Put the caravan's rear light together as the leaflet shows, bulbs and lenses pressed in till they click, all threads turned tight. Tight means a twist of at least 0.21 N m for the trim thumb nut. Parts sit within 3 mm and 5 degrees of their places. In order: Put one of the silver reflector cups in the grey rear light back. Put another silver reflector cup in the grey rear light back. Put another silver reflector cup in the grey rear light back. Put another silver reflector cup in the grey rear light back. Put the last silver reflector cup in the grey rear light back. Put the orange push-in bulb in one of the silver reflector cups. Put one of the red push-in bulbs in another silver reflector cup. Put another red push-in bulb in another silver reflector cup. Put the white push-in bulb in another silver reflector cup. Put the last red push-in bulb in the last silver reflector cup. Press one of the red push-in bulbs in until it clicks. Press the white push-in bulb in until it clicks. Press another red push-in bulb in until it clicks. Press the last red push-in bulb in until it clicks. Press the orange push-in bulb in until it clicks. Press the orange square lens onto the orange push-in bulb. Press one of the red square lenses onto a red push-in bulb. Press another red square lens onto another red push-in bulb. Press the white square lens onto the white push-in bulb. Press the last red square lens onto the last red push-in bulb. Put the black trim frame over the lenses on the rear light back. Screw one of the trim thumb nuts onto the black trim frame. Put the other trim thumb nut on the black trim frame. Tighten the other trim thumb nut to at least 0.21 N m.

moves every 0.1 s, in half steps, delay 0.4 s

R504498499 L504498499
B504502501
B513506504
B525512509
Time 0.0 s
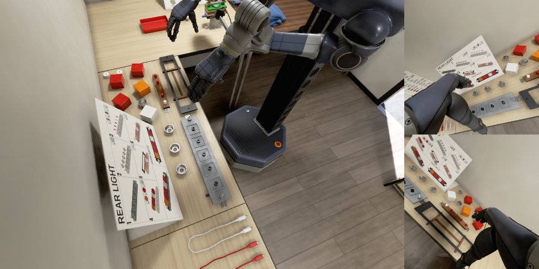C560 R487635452500600500415500447096t515488623i521606624m504606625r487607622l472604602e516628531 L508623366500600500585500553096t515512623i521394624m504394625r487393622l472396602e561621427

B536517513
B544521515
B548524517
B549524517
B546522516
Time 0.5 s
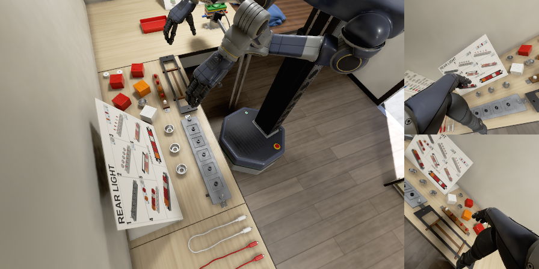C560 R483635444500600499416500446096t515488623i521606624m504606625r487607622l472604602e511628524 L506622358500600499584500555096t515512623i521394624m504394625r487393622l472396602e558621421

B540519514
L505496507 B531515511
B520510507
hold
hold
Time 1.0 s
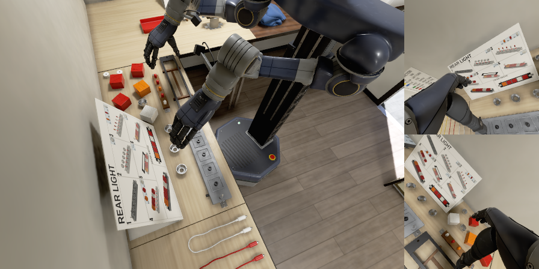C560 R468635409500600500420501440096t515488623i521606624m504606625r487607622l472604602e493627493 L496623325500600500580500560096t515512623i521394624m504394625r487393622l472396602e545621394

hold
hold
hold
hold
hold
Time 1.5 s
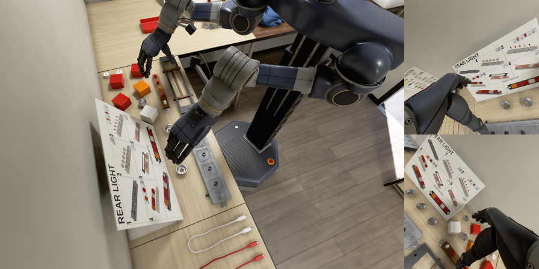C560 R466635401500600500421500439096t515488623i521606624m504606625r487607622l472604602e487628482 L495623318500600500579500561096t515512623i521394624m504394625r487393622l472396602e542621384

hold
hold
hold
hold
Ri499500500m500493500r500499500
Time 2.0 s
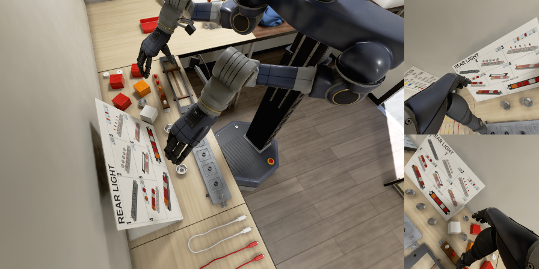C560 R465635400500600500421500439096t515488623i521606624m504606625r487607622l472604602e486628481 L494623317500600500579500561096t515512623i521394624m504394625r487393622l472396602e541621383

Ri497500500m500467494r500480501l501492504
Ri495500500m501445473r501448487l503463506
Rm502451457r502438457l507439486
Ri497500500m502474462r502460448l506448460
Rm501493480r502488463l504475456
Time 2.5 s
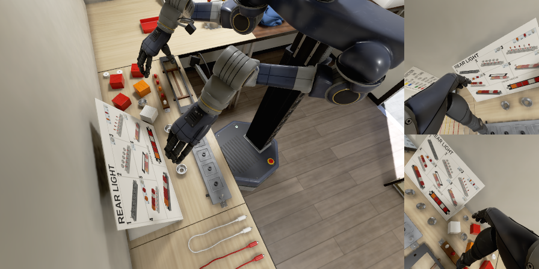C560 R465635401500600500421500439096t515488623i520606624m504601625r487605622l472604602e486628482 L494623317500600500579500561096t515512623i521394624m504394625r487393622l472396602e541621383

Rm500498493r501499488l500497472
Rm500500495r500500498l500500492
R503500497t500504501i500492501m500500496r500500497l500501496 L506498498
R508508482500502500500t500512501i500484501 L522500490
R513518461500504500500t500513501i500485501 L542500476
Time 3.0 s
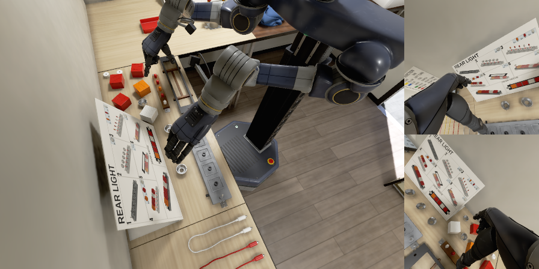C560 R465635401500600500421500439071t515488623i515605624m506544579r490540570l479538566e486628482 L494623317500600500579500561096t515512623i521394624m504394625r487393622l472396602e541621383

R520528439500506500500t500513500i500487500 L563500462
R525536423500508500500t500512500i500494500 L578500452
R528542413501510502500t500512500i500495500e469498426 L589498448e487478477
R529544411501510502500t500505500i500495500e470498419 L593498446e488456485
R530544412500510500500t500504500e476504413 L594498448e489444481
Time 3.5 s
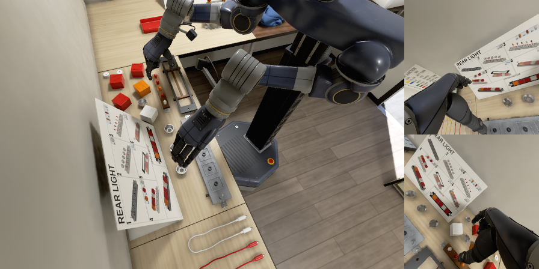C560 R467638395501600500419500441051t515500624i515589625m506544575r490540567l478539560e484628478 L500623314500600500579500561096t515512623i521394624m504394625r487393622l472396602e541622382

R528544413498510501500t500504500i500495500e484508410 L593498446e490438472
R527544411498510501500t501521497i502480497m500500497r500500498l501500498e491508407 L593498445e491434463
R528544409500510500500t500503500i500495500m500500499r500500499l501500500e497506405 L593500445e496428455
R529544411501508502500t499495500i499506500m500500501 L593500446e498432441
R527544411499510503500t499490501l500500501 L593500446e503432433
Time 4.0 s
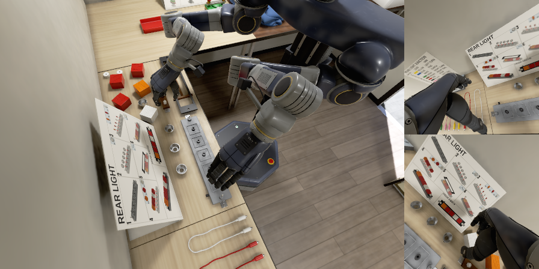C560 R473649373501600501415501448035t515512624i515580625m506544575r490540566l478539560e476628457 L522623301500600500579500561096t515512623i521394624m504394625r487393622l472396602e538614377

R527546411498512501500m500500501 L593498446e507442421
R526548416498512501500 L593498446e511460409
R524550421498512501500 L593500446e516474400
R522552428500510500500 L592500449e525476399
R521554437500506500500 L588498450e532478403
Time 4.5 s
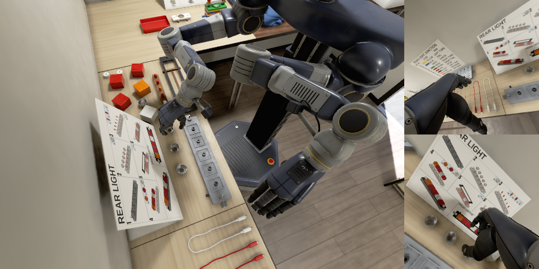C560 R479662349500600501410500456030t515516624i515577625m506544574r490540566l479539559e476630431 L547623286500600500579500561096t515512623i521394624m504394625r487393622l472396602e537595363

R517556447 L581498453e539482409
R511552466 L568498464e534488430
R506542483 L549498476
R502524495 L524498489
hold
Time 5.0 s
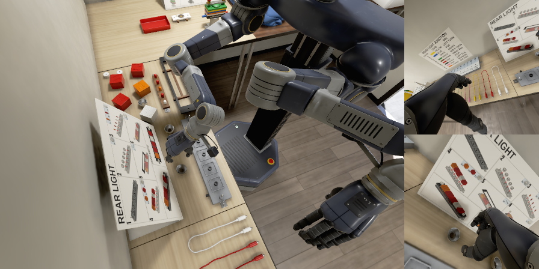C560 R486678326500600501406501465032t515514624i515579625m506544575r490540566l479539559e484633410 L574623269500600500579500561096t515512623i521394624m504394625r487393622l472396602e543586336

L501498504
L501498504
R501498502
hold
hold
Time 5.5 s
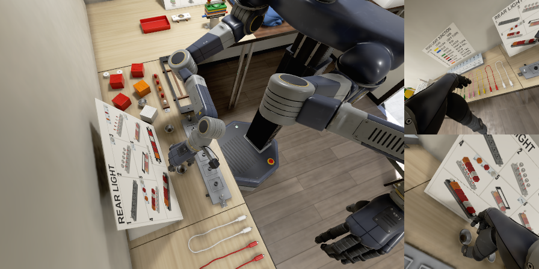C560 R487686321500600500406500465032t515514624i515579625m506544575r490540566l479539559e488636406 L582623264500600500579500561096t515512623i521394624m504394625r487393622l472396602e549584324

hold
R501498504 L500498504
hold
R501498504
L501498504
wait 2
R499510503
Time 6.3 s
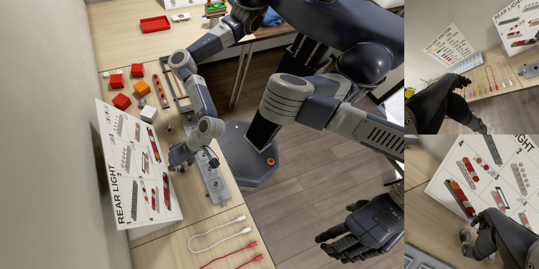C560 R487686322500600500406500465032t515514624i515579625m506544575r490540566l479539559e488636406 L582623265500600500579500561096t515512623i521394624m504394625r487393622l472396602e549584324

R497524503
R498528505
R500526504t500505500i500496500
R501518502t500506500
Ri500495500
R501500502t500504500i500496500
R501500502t500504500i500496500
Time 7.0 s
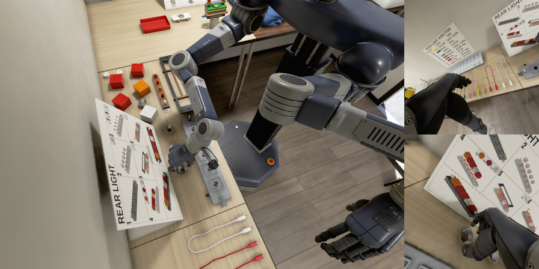C560 R487690322500600500406500465032t515514624i515579625m506544575r490540566l479539559e488638407 L582623265500600500579500561096t515512623i521394624m504394625r487393622l472396602e549584324

Rt500499500i500501500
R503496501t501504499i501495499m500500499
R506478500t501510498i501490498m500500497r500501498l500500498
R514460497t501514497i501486498r500500497l501500497
R538452488m500500497r500500497e506476470
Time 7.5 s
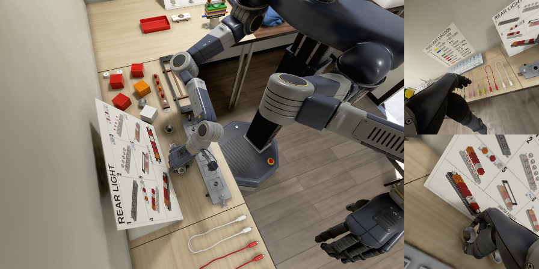C560 R487692322500600500406500465023t515520625i515574625m506544574r490540566l479539559e489640407 L582623265500600500579500561096t515512623i521394624m504394625r487393622l472396602e549584324

R566456476t501514498i502487498m500500497r500500497l501501497e521474452
R586470466m500500497r500500497e537482439
R592486462i502486497m500500497r500500497l500500498e549492437
R592498462m500500497r500500497l500500498e554496439
R588504466e557496445
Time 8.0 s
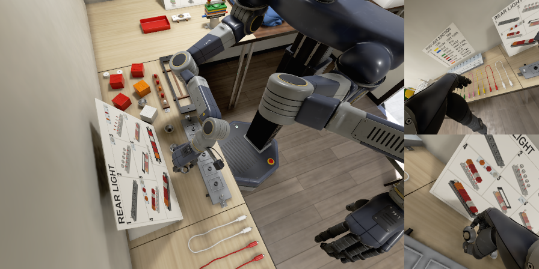C560 R493684319500600500406500465021t515522624i515573625m506544571r490540563l479539557e489637404 L582623265500600500579500561096t515512623i521394624m504394625r487393622l472396602e549584324

R568510475t500514497m500500497r500501498l500501498e547500459
R544514486e533502475
R521510494
R508504499t501514497m500501498r499501499l500501499
hold
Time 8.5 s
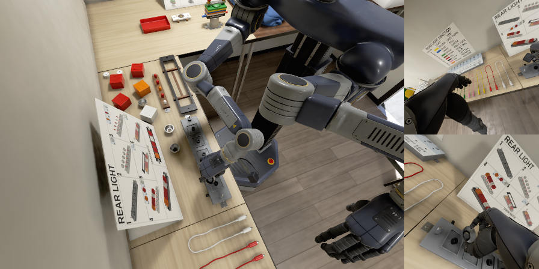C560 R517683309500600501406500465021t515522625i516573625m506544566r491540558l479540553e502634388 L583623265500600500579500561096t515512623i521394624m504394625r487393622l472396602e549584325

hold
Rr500501499
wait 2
R500504504
R500510504
R500512504
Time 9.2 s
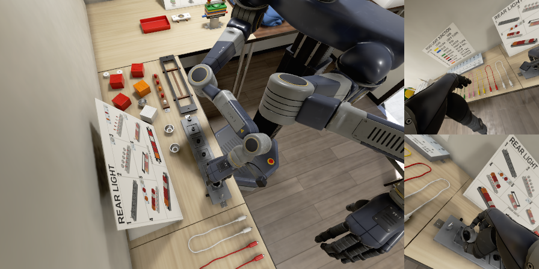C560 R521685307500600500406500465021t515522624i516573625m506545563r490542556l478542551e507634385 L582623265500600500579500561096t515512623i521394624m504394625r487393622l472396602e549584325

R501510502
R501506502
hold
hold
hold
R501504504
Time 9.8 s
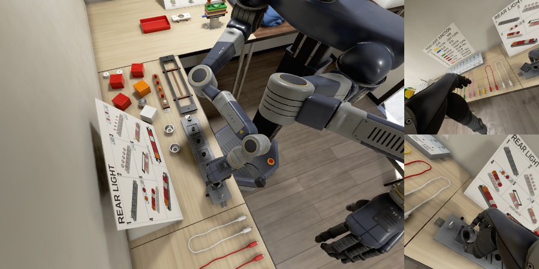C560 R521687308500600500406500465021t515522624i516573625m506545563r490542556l478542551e507635385 L582623265500600500579500561096t515512623i521394624m504394625r487393622l472396602e549584325

R501510504t502510498i501490498r500501500
R499510503t500503499i500497499
R499504503t500499500i500501500r500499500
Rt499498500i500502500r500499500
Rt499497500i500503500
Rt500496500i500504500
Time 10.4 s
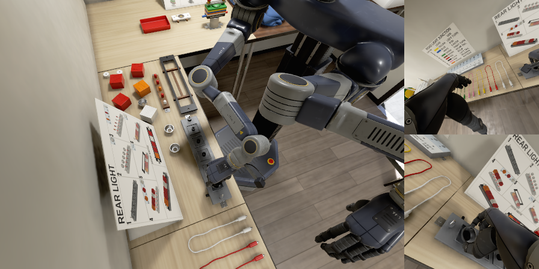C560 R521689308500600500406500465022t515522624i516573625m506545563r490542556l478542551e507636386 L582623265500600500579500561096t515512623i521394624m504394625r487393622l472396602e549584325

R501496502t500492500i500507500m500499505r500500503l500499501
R500480504m500498507r500499504l500498505
R493464509m500498507r500499507l500499504
R470464528m500500506l500499503
R446474550t501502500i500499500m500501505r500500505l501499505e444496544
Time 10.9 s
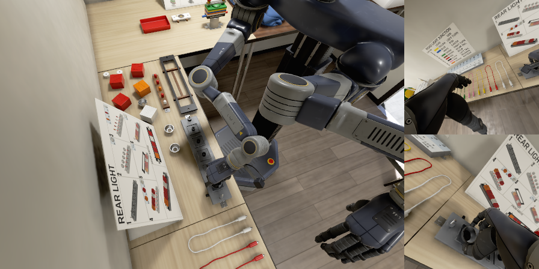C560 R521689308500600500406500465029t515517624i515577625m506545563r490542556l478542551e507637386 L582623265500600500579500561096t515512623i521394624m504394625r487393622l472396602e549584325

R432484564t501507500i500495500m500501502r500500502l501499503
R425490568t500502500i499497500m500500501r500500502l501500503
R426496570t500505500i500495500r499500500l500501500e446510573
R427498569t500499500i500501500m500500501r500500501l500500501e451506576
R427500567e457506580
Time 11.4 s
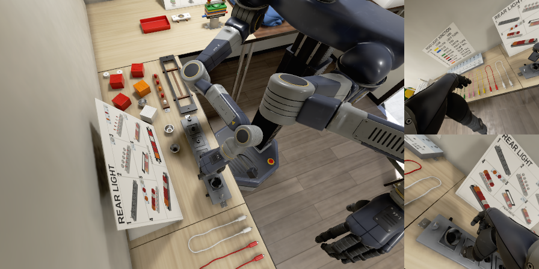C560 R515683313500600500406500465035t515512624i515582625m506543573r490540564l478539557e500635391 L583623265500600500579500561096t515512623i521394624m504394625r487393622l472396602e549584325

R426502566e464506581
R432506564e471506579
R438508557t500499500e479506572
R454514543e488508554
R470518528e496508536
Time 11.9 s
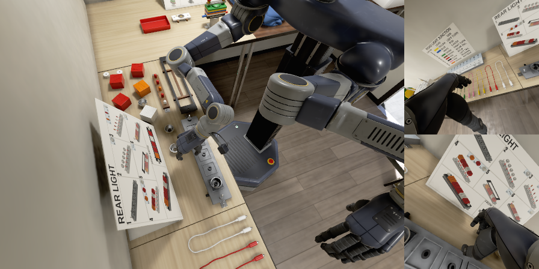C560 R492682333500600500406500465031t515515624i515579625m506543574r490540566l479539560e485638412 L582623265500600500579500561096t515512623i521394624m504394625r487393622l472396602e549584324

R487512516
R496504506
hold
hold
hold
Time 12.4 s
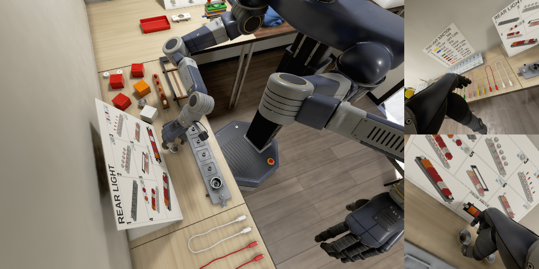C560 R479685345500600500406500465032t515514624i515579625m506543574r490540566l479539560e480640429 L582623265500600500579500561096t515512623i521394624m504394625r487393622l472396602e549584324

R503510501
R501522502
R501528502
R501526502t500504500i500496500
R501518502t500505500i500495500
R501508502t500505500i500495500
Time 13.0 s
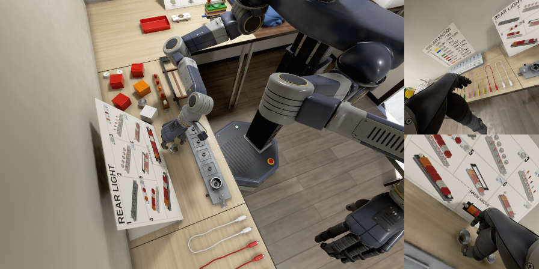C560 R479687345500600500406500465032t515514624i515579625m506543574r490540566l479539560e481640430 L582623265500600500579500561096t515512623i521394624m504394625r487393622l472396602e549584324

Rt500504500i500496500
Rt500504500i500496500
Rt500501500i500499500
R503496501t500504499i500496499m500500499r500500499l500500499
R504480499t500510498i501490498m500500497r500500497l500500497
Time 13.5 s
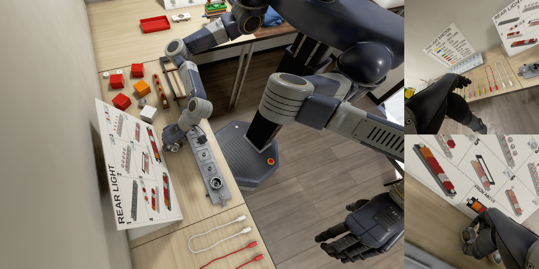C560 R478692345500600500406500465025t515519625i515575625m506543574r490540566l479539560e482643431 L582623265500600500579500561096t515512623i521394624m504394625r487393622l472396602e549584324

R511464496t501514497i502486497l501500497e493482486
R532456484m500500497r500500497l501501497e495478468
R551456471t501514497i501486497m500500497r500500497l501501497e504482447
R568468460m500500497e515490431
R579482454m500500497r500500497l500500498e524494425
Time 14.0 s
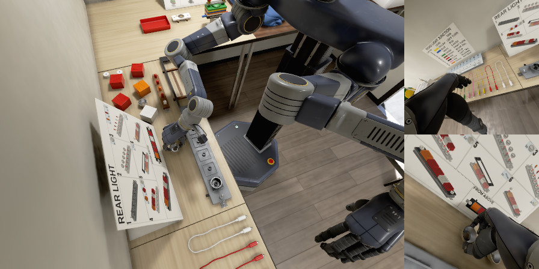C560 R479690345500600500406500465022t515521624i515573625m506543572r490540564l479539558e482643430 L582623265500600500579500561096t515512623i521394624m504394625r487393622l472396602e549584324

R583492452m500500497l500500498e533496422
R581498453m500500497r499500497l500500498e538498424
R577504455e540498430
R570506459m500500497r500501498l500501498
R554510472
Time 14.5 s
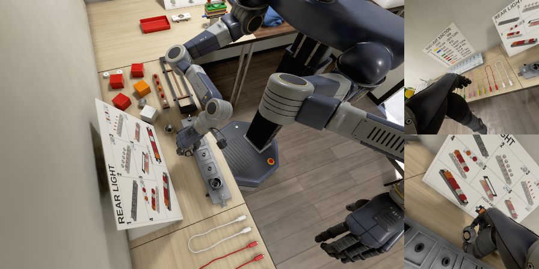C560 R496682335500600500406500465021t515522624i515572625m506544568r491540560l479540554e484639416 L582623265500600500579500561096t515512623i521394624m504394625r487393622l472396602e549584325

R536514482498500501500
R518510491m500501499r499501499l500501499
hold
R501500502
Rm500501500r500502499
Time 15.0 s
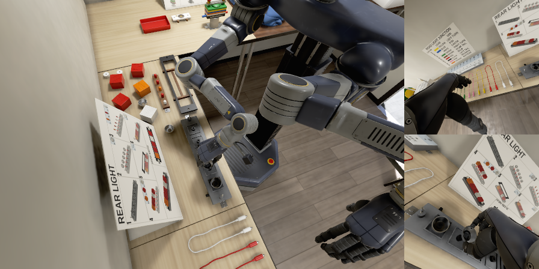C560 R514684324500600501406500465021t515522624i515572625m506544563r490541557l479541551e494639399 L583623265500600500579500561096t515512623i521394624m504394625r487393622l472396602e549584325

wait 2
R500504504
R501510504
R501514504
R501512504
R501506502
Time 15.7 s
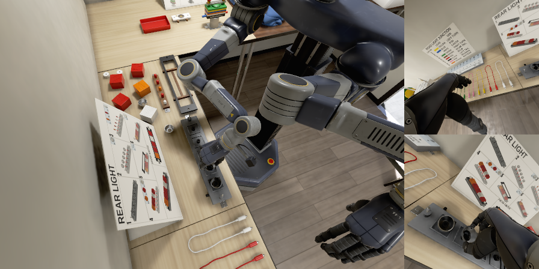C560 R515685323500600500406500465022t515522624i515572625m506545563r490543556l478542550e496639397 L582623265500600500579500561096t515512623i521394624m504394625r487393622l472396602e549584325

hold
hold
hold
R499504503
R499510503t500510498i502489498
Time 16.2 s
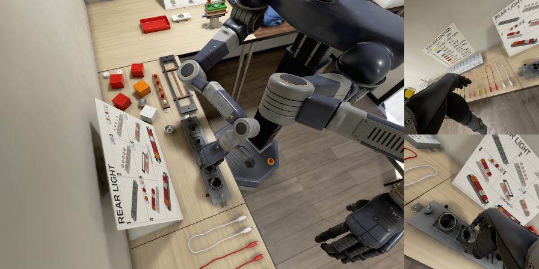C560 R515688323500600500406500465022t515522624i515572625m506545563r490543556l478542550e497641397 L582623265500600500579500561096t515512623i521394624m504394625r487393622l472396602e549584325

R501508504t500503500i501496500
R501504504t500499500i500501500
Rt500498500i499502500
Rt500497500i499503500
Rt500496500i500504500
R499496503t500493500i500506500m500499505r500498504l501498502
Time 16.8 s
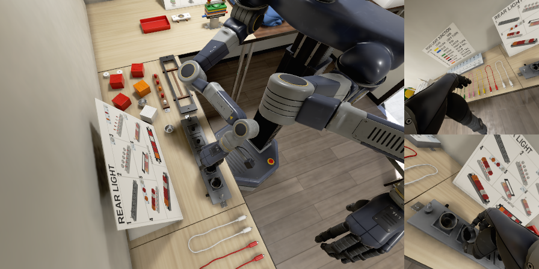C560 R515689323500600500406500465023t515521624i515573625m506545563r490543556l478542550e497642398 L582623265500600500579500561096t515512623i521394624m504394625r487393622l472396602e549584325

R498478505t500494500i500506500m500498507r500499503l500498505
R490462514i500504500m500498508r500498507l500499504e484480504
R465464538t500498500m500500506r500499504l500499506e465484532
R440474563t500503500i501499500m500500505r500499506l501499505e453498562
R428484578t500508500i501494500m500500502r500499503l501500503e449504583
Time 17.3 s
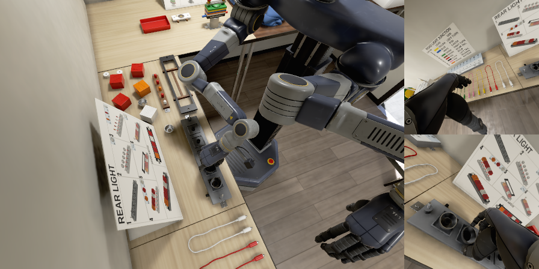C560 R515689323500600500406500465032t515514624i514579625m506544566r490542558l479540552e497642398 L582623265500600500579500561096t515512623i521394624m504394625r487393622l472396602e549584325

R425492581t500502500i500497500m500500501r500500503l500500502e455504591
R425496581t500505500i500495500r500500501l500501500e463504597
R425498579t500497500i500501500l500500501e469502601
R425500579e477498605
R425502579t500497500e487498603
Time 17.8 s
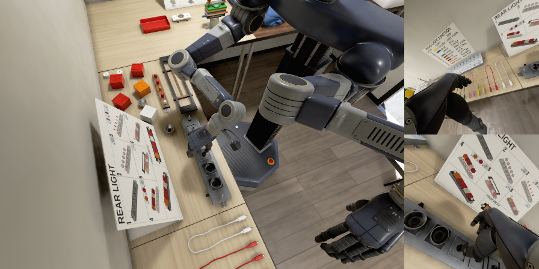C560 R504682335500600500406499465031t515515624i515580625m506543574r490540565l479539559e487640410 L582623265500600500579500561096t515512623i521394624m504394625r487393622l472396602e549584325

R430506575e495498598
R438510568e503498589
R451514552
R468518535
R484512519
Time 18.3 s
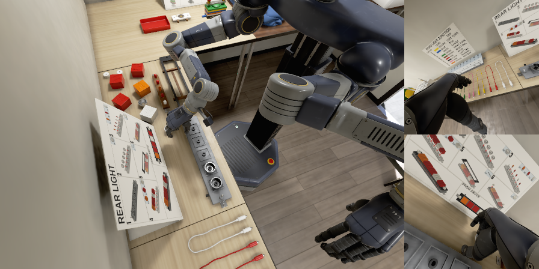C560 R483682356500600500406500465031t515515624i515579625m506543574r490540566l478539560e479640439 L582623265500600500579500561096t515512623i521394624m504394625r487393622l472396602e549584324

hold
R501500502
hold
hold
hold
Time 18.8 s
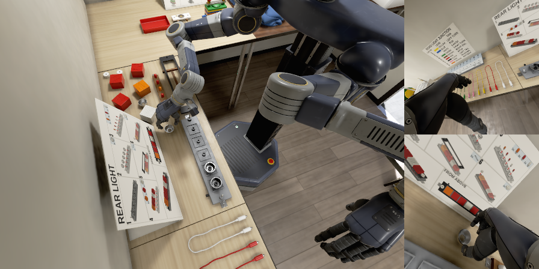C560 R471686369500600500406500465031t515514624i515579625m506543574r490540566l478539560e481641456 L582623265500600500579500561096t515512623i521394624m504394625r487393622l472396602e549584324

hold
R502498499
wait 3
R503512501
R503524501
R503526501
R503524501t500505500i500496500
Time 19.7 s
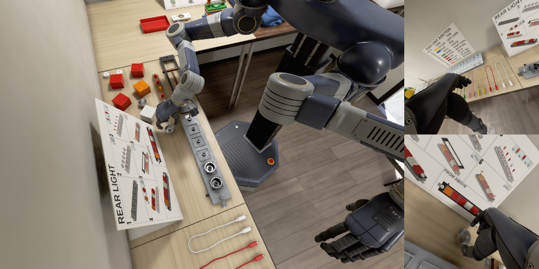C560 R471686369500600500406500465031t515514624i515579625m506543574r490540566l478539560e481641456 L582623265500600500579500561096t515512623i521394624m504394625r487393622l472396602e549584324

R501516502t500506500i500495500
R501508502
Rt500504500i500496500e495492498
Rt500504500i500496500
Rt500502500i500498500l500500499
